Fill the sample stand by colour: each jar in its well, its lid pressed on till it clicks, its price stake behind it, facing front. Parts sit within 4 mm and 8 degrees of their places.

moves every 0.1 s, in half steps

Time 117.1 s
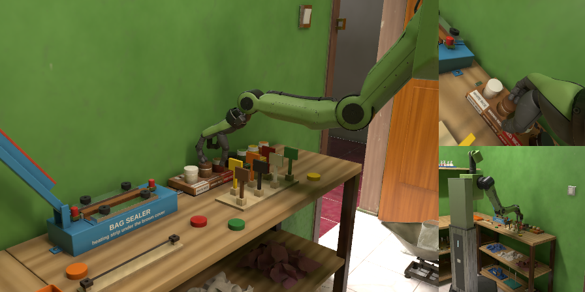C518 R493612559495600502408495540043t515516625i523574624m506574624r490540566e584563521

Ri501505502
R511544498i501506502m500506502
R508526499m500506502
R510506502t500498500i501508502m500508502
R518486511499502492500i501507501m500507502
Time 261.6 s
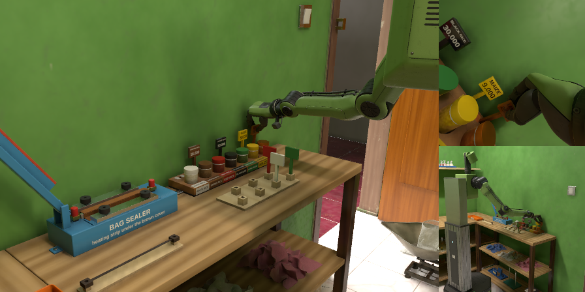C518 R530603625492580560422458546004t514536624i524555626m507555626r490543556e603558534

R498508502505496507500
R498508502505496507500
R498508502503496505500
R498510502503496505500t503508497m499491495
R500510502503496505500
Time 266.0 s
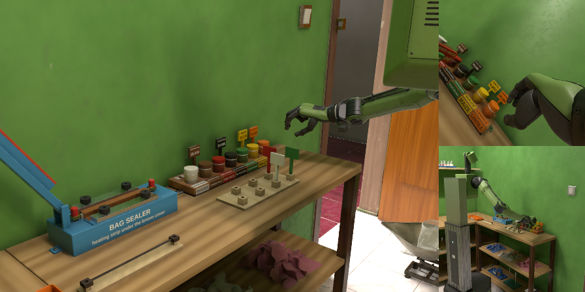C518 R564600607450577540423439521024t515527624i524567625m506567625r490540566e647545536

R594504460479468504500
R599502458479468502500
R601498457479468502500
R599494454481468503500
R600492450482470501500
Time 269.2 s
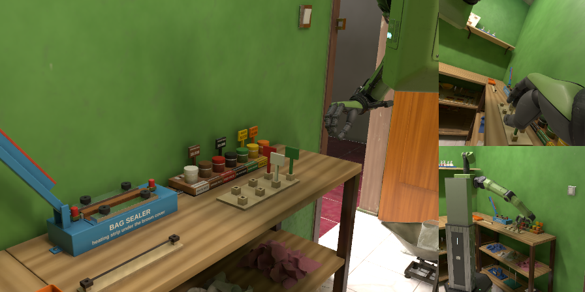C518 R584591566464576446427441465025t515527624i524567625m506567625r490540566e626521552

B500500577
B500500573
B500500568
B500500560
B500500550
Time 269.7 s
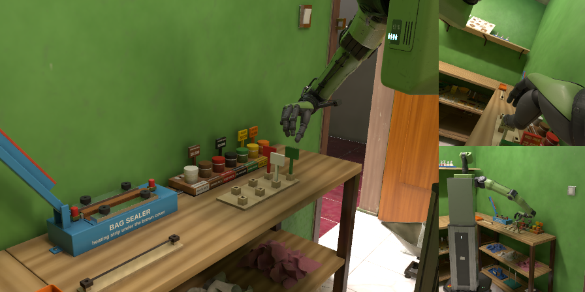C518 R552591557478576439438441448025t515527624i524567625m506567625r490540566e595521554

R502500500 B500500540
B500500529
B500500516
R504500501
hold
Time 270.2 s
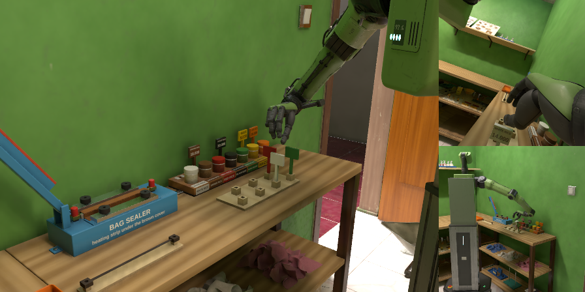C518 R543591553483576437442441444025t515527624i524567625m506567625r490540566e584521552

hold
hold
hold
R496516497505504497500
R493534495512508492500
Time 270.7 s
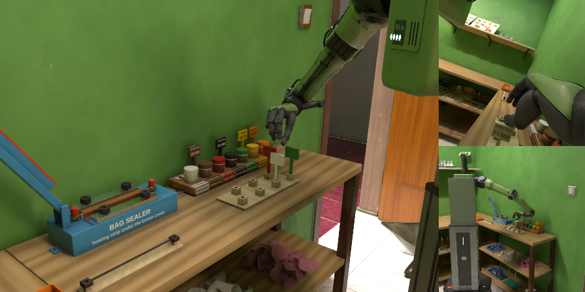C518 R543593553483578439440443444025t515527624i524567625m506567625r490540566e584521552

R493544493514510490500
R493546493514510490500
R495540495514510492500
R496530497511508494500t500503500i500496500m500496500
R498520500509508495500t500504500i500495500m500495500
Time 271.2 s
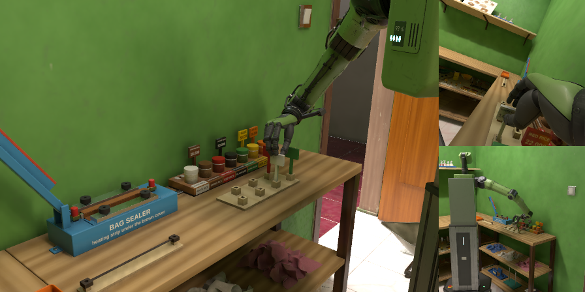C518 R542603552484584449432453443023t515528624i524566625m506566625r490540566e586521552

R500514498507506497500t500504500i500495500m500495500
R500508498t500504500i500495500m500495500
Ri500495500m500495500
Rt500503500i500494500m500495500
Rt500503500i500494500m500495500
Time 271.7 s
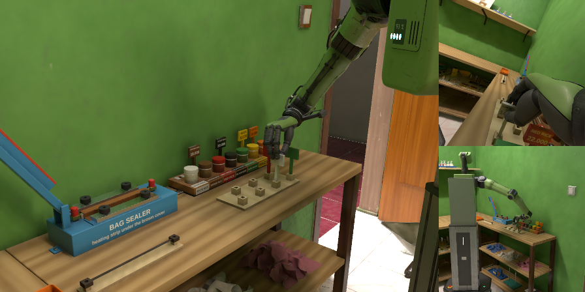C518 R542605552484586452430456444009t515533624i524557626m506557625r490540566e587521552

R500500500t500504500i500494500m500495500
Rt501500500i500498499m500499500
R500498500t501505498i499497498m500499498r500500499
R500490500496498501500t501507498i499497498m500498498r500500497
R500482502493494503500i499496499m500497499
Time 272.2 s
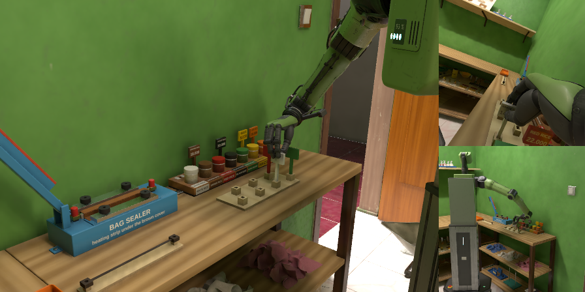C518 R542603552484585450431454444006t515534624i524555625m507556625r490540564e587521552

R500474502493492505500r500500497
R496470499491492507500r500500497
R484472485489494506500t500506498
R469478468487494506500t500507498r500501497
R448484448484494507500
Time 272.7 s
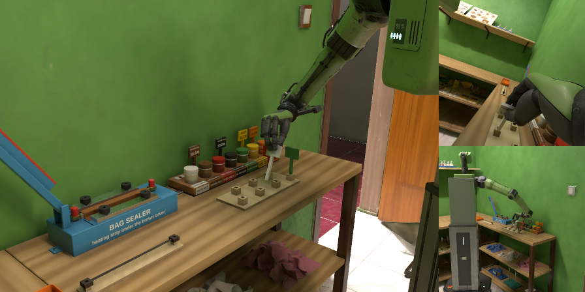C518 R538597549483580442437447444005t515535624i524554626m507555625r490541560e585521552

R430486435482496509500
R423490428480500509500
R426492426483504507500
R428494425484508507500
R428494423484510509500
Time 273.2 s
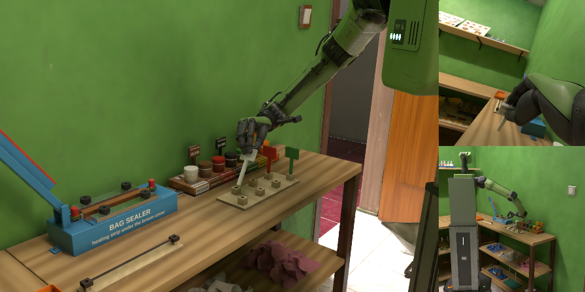C518 R517594528476567430441433456005t515535624i524554626m507555625r490541559e582526551

R431498419484512509500
R433500417484516509500
R440506414484520511500
R444512413482524513500
R452516415480526513500
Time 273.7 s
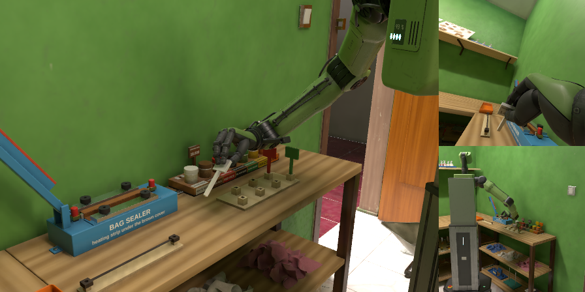C518 R500594506457552426442421477005t515535624i524554626m507555625r490541559e584540542

R457520419480526513500
R463524422480528513500
R464526425480526513500
R472520438484520509500
R480512454491514507500
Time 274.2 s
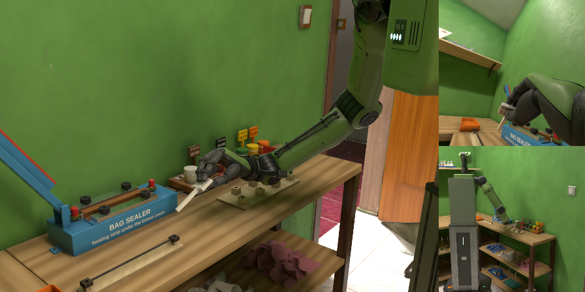C518 R490599487437535430449414504005t515535624i524554626m507555625r490541559e587561522

R490508476495508503500m499497498r500501499
R497504493
hold
hold
hold
hold
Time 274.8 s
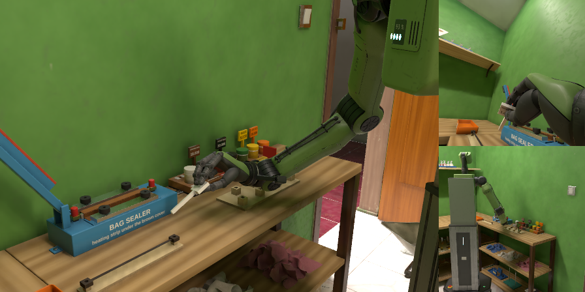C518 R489600485435533431450414506004t515535624i524554626m506554625r490542558e587563518

hold
R500498500
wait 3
R502494500
R500482500e500482500
R500466500e500468502
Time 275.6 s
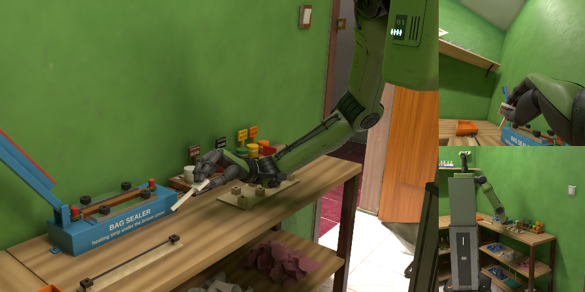C518 R489598485435533431450414506004t515535624i524554626m506554625r490542558e587561519

R500456498e500458502
R502458500e502458502
R502472500e500472500
hold
hold
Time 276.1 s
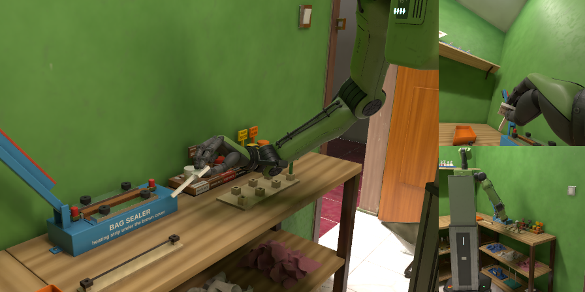C518 R489590485435533431450414506004t515535624i524554626m506554625r490542558e587553519

Rm500498500
hold
hold
B500500499
B500500493
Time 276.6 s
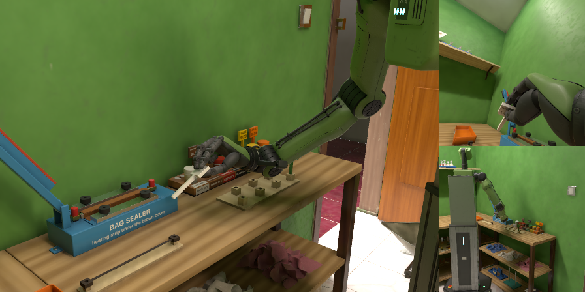C518 R489590485435533431450414506005t515535624i524554626m506555626r490542558e587553519

B500500483
B500500470
B500500460
B500500450
R502500502 B500500442
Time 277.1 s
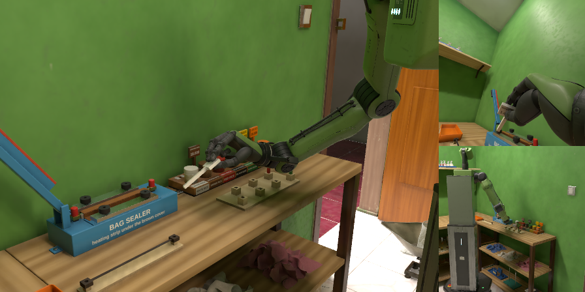C518 R497590501426533441451414513005t515535624i524554626m506555626r490542558e597553520

B500500434
B500500428
B500500423
B500500420
B500500419
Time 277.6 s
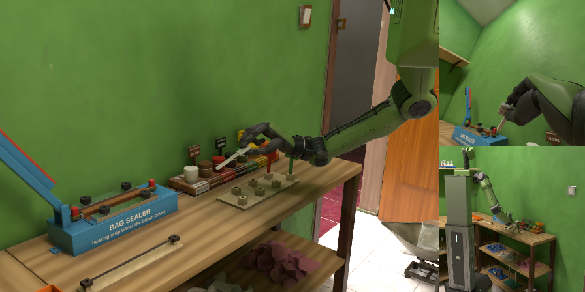C518 R519590527413533463456414525005t515535624i524554626m506555626r490542558e620553519

B500500419
B500500420
B500500424
B500500429
B500500435
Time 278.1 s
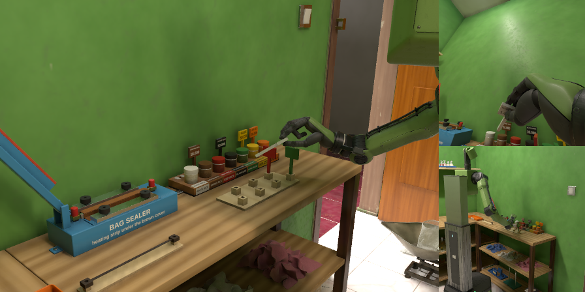C518 R548590547406533489465414537005t515535624i524554626m506555626r490542558e643553511

B500500442
B500500451
B500500461
B500500472
B500500483
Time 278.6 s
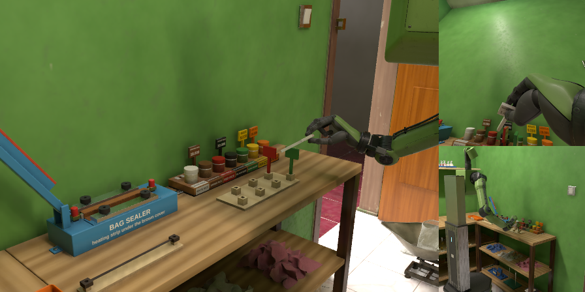C518 R565590554406533502471414541005t515535624i524554626m506555626r490542558e655553503

R496498497m500497498 B500500493
hold
hold
R500500500
hold
hold
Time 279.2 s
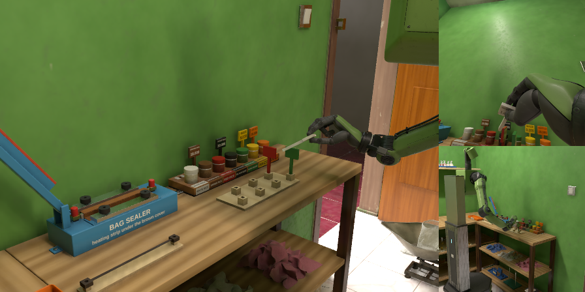C518 R566590554406533503471414542004t515535624i524554626m506554625r490542558e656553502

R479498492496504497500t500508498i499496499m500497499
R456496484495510493500t501511497i499495498m500495498
R431494478492516488500t501512497r500500499
R417492477490520486500i498494498
R408490482491524482500r500501498
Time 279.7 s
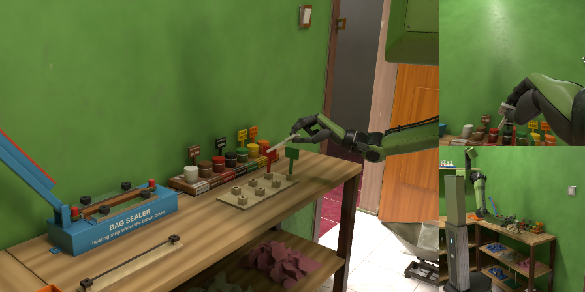C518 R551589550410542513470419551004t515535624i524554626m506554625r490542557e653557495

R404492490491526480500
R397492496493526481500
R392492500493522481500
R390490501491518480500
R388490501491512480500
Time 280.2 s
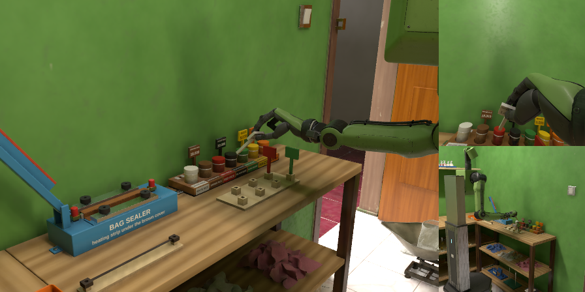C518 R526587550421556526468428562004t515535624i523553626m506554625r490543556e631566483

R390494501490506478500
R392496504488502476500
R389494505488498478500
R389494507488494478500
R388498511490492478500
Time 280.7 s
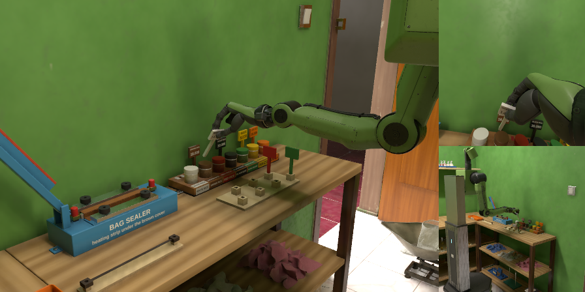C518 R497586551435573519455442568004t515535624i523553626m506554625r490543556e600566484

R392502516492490478500
R404512516490488476500
R421520513490488474500
R446518505494490477500
R471512501495492483500
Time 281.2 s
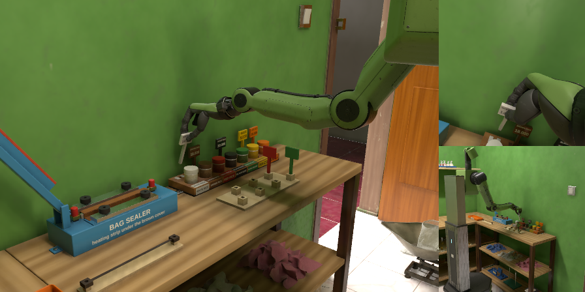C518 R474591554452588507437461567004t515535624i523553626m506554625r490543556e576556496

R490506498497496491500
hold
R500500500500500500500
hold
hold
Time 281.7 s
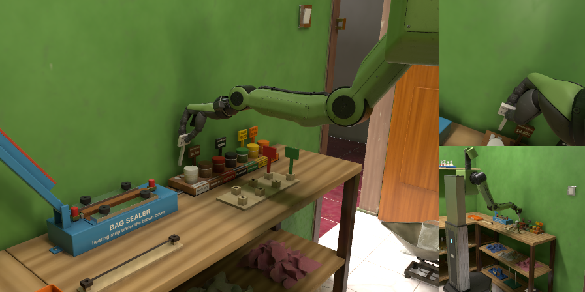C518 R473591554454589506435463566004t515535624i523553626m506554625r490543556e574555498

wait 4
R500502500
hold
hold
hold
R500508500498500498500
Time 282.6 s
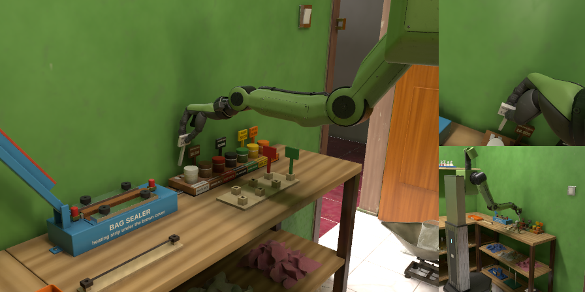C518 R473592554455589506435463567004t515535624i523553626m506554625r490543556e574555498

R500516500499500496500
R500518500
R500516500498500498500t501512496i499495498
R500510500
hold
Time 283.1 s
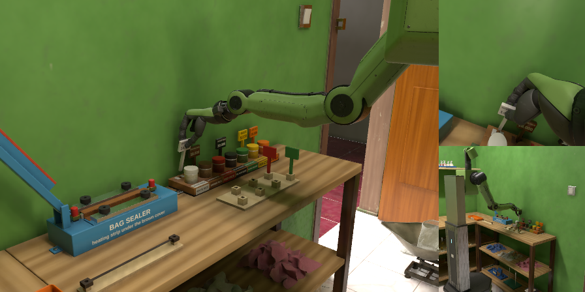C518 R473595554457590504434465567003t515536624i523554626m506555625r490543556e573554499

hold
R500502500
R500506500
R500510500
R500512500502500500500
R500510500
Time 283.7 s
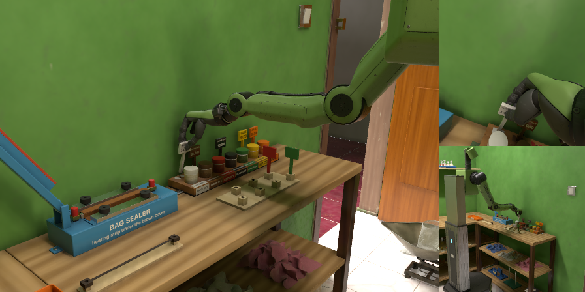C518 R473597554457590505434465567003t515536624i523554626m506555625r490543556e573554499

R502512498
R500512498
R500512500
R498510502
R500510502
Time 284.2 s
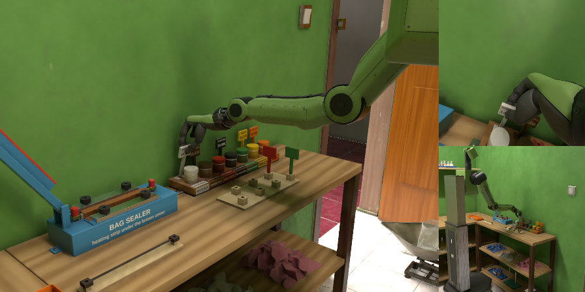C518 R474600554456590505434465567003t515536624i523554626m506555625r490543556e573554499

R498506502
R498506500
R498506500
R498506502
R497504504
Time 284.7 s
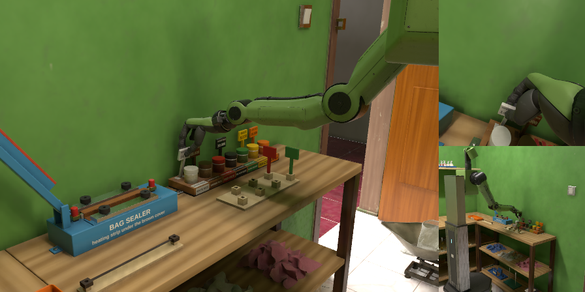C518 R473602554456590505434465567003t515536624i523554626m506555625r490543556e572553500

R497502504502500502500
R497502504505500505500
R498504502507500507500
R498504502507500509500
R498504502507500509500
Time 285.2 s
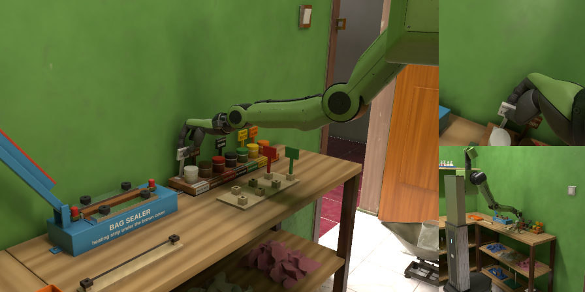C518 R472602555452587509437459565004t515536624i524555626m507555625r490543556e572553500

R495504503507500509500
R495506505507500509500
R495506505507500509500
R495506503507500507500
R495506503505500507500
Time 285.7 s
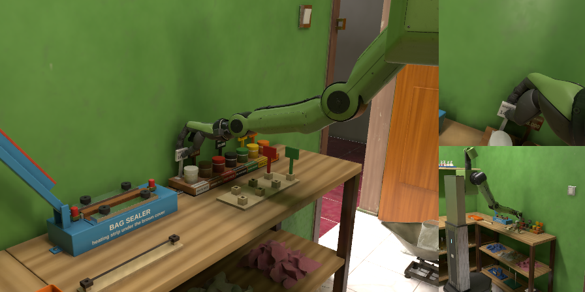C518 R471604557446583514440450563004t515537624i524556626m507555626r490543556e572552501

R495506503505500507500
R495506503505500505500t500509497i499491497m499493496
R495506503503500505500
hold
Ri498492497
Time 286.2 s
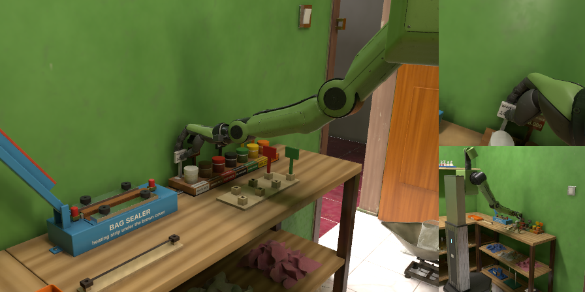C518 R470605557443580517442446562005t515536624i525556626m506555626r490543556e570551502

R500500500502500500500
hold
hold
Rt500506499i499496499m500496499
R500502500t500501500i500499500m500499500
Rt500499500i500501500m500501500
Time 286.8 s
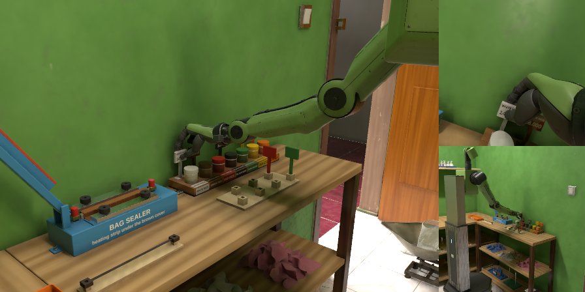C518 R470605557443580517442446561006t516536624i525558627m506556627r490543556e570551502

Rt500497500i500502499m500502499
Rt500496500i500504500m500504499
Ri500503500
hold
R500500498t500501500i499502499m500502500r500498505
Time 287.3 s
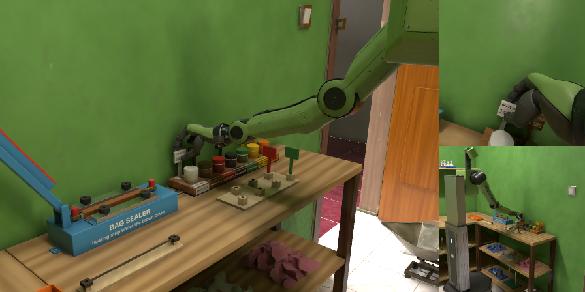C518 R470606557443580517442446561014t516532624i525561627m506560626r490543556e570551502

R500494498i499501499r500499505
R500476498r500499505
R507464497501498496500t499495501i499505500m500506500r500499505
R519468493506496491500r500499505
R530476493511494482500t500495500r500499504
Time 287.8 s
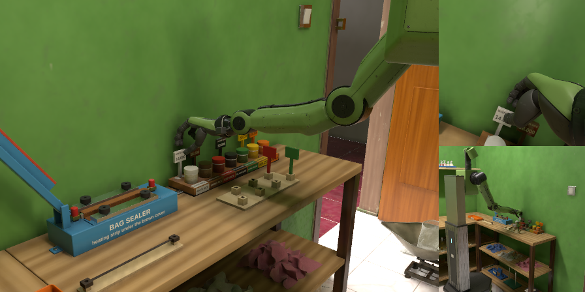C518 R473600556446582519439447559023t515528625i524566626m506566626r490541565e574555499

R532476493517490474500
R527470497517486471500
R514466498514484468500
R504464499510482467500
R498464498510482467500
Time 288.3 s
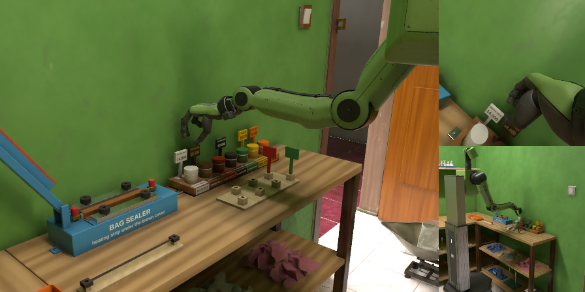C518 R478592556466591523421458544025t515527624i523567626m506567626r490540566e577556496

R499470492507480469500
R500474486505478468500
R507482481505478468500
R512490478505476470500
R517498474505476470500
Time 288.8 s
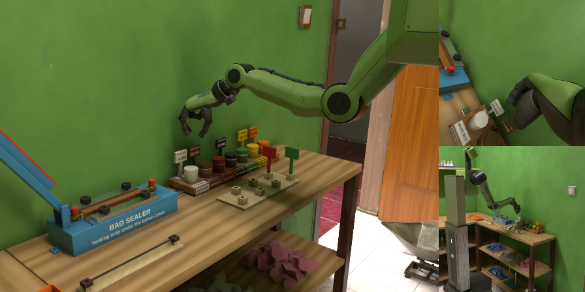C518 R481587551490596525404484522025t515527624i523567626m506567626r490540566e571553498

R521500475505474472500
R522502477505474472500
R519502483503474472500
R515502486503474472500
R512500490502472474500
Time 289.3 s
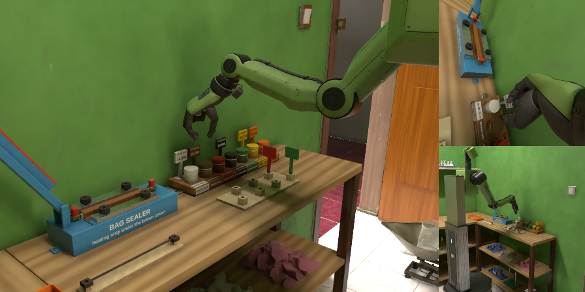C518 R487587547508596528400508498025t515527624i523567626m506567626r490540566e568551498

R512498492502472474500
R511496494502470476500
R511498494502470476500
R511498494502468478500
R511500494502468478500
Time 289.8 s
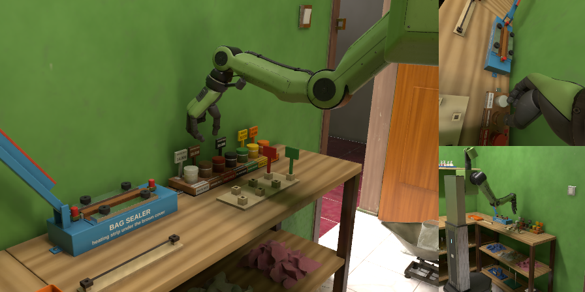C518 R490587546519592534408528474025t515527624i523567626m506567626r490540566e563546501

R512502492501468480500
R514506490501468482500
R516506491501466482500
R516508491499466484500
R516510489499466484500
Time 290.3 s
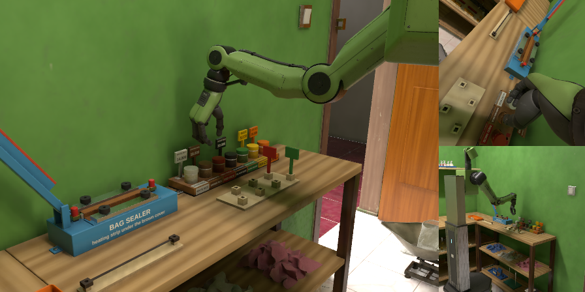C518 R494588543523588541428544446025t515527624i523567626m506567626r490540566e560543503

R516510491499466484500
R518510491497464483500
R517508493496464485500
R517506493496466485500
R515504495494470487500
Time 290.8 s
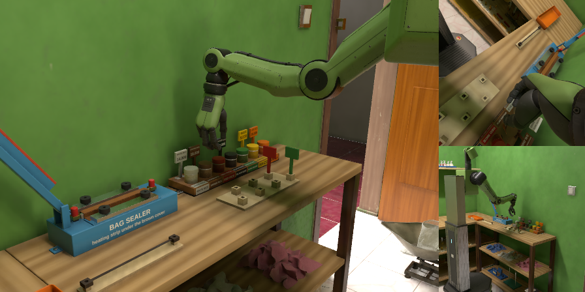C518 R499590541521587545456550425025t515527624i523567626m506567626r490540566e558541504

R513502498496478489500
R508502499497486493500
hold
hold
R500500498500500500500
hold
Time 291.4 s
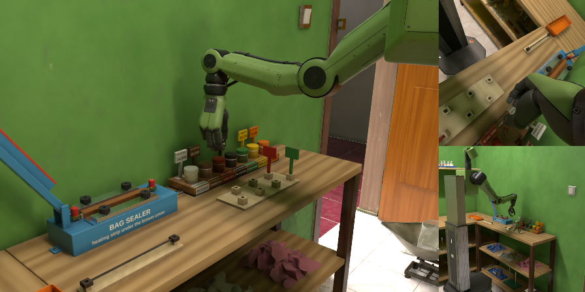C518 R500591541520587546465550421025t515527624i523567626m506567626r490540566e557540505

R500500500 B500500497
B500500486
B500500468
B500500450
R504498503 B500500439
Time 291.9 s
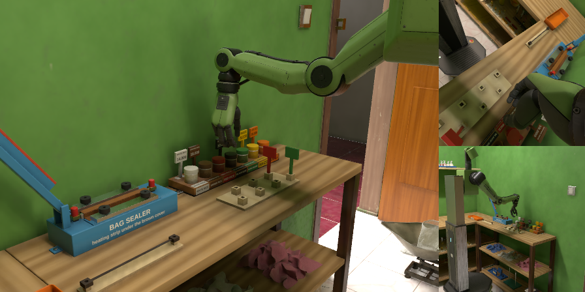C518 R512591552525587544457550425025t515527624i523567626m506567626r490540566e563540508

B500500435
R502500498 B500500436
B500500443
B500500458
R498500500 B500500476
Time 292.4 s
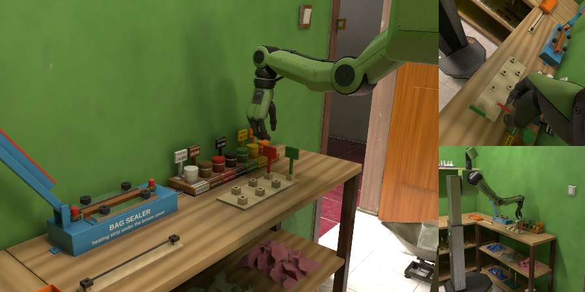C518 R538591567533587538442550435025t515527624i523567626m506567626r490540566e580540515

R496500499
hold
hold
hold
hold
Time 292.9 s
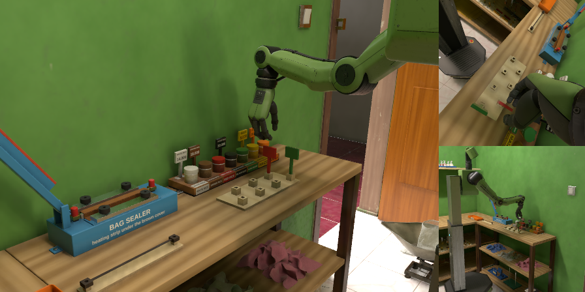C518 R538591568533587538442550435025t515527624i523567626m506567626r490540566e581540515

R500516500
R498532500
R496546497
R496550499500498498500
R498546500
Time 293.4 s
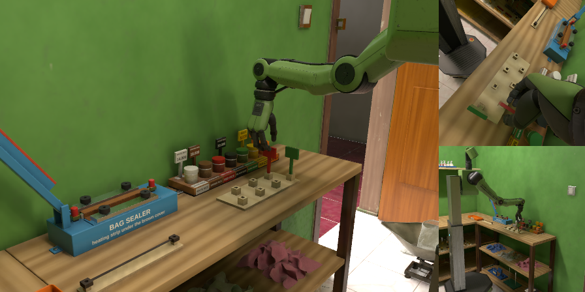C518 R537601567533586538443550435025t515527624i523567626m506567626r490540566e581539516

R498534500t500504500i500494500m500495500
R498524498t500505500m500494500
R500516498i500493499m500494499
R500510498t500504500i500493499m500494499
Rt500504500i500494500m500495500
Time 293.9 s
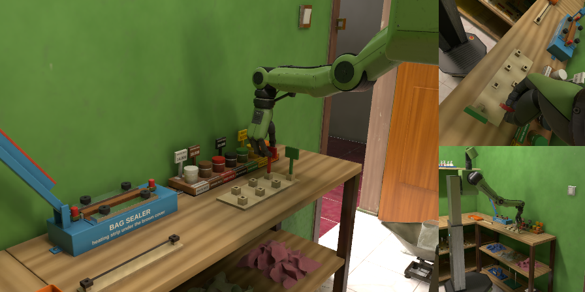C518 R537606567533586538443551435011t515532624i524558625m506559625r490540566e581538517

Rm500496500
Rt500502500i500500499m500500499
R500500500t500507498i499498499m500499499r500500498
Rr500500497
Rt500507498i499496499m500496499r500500497
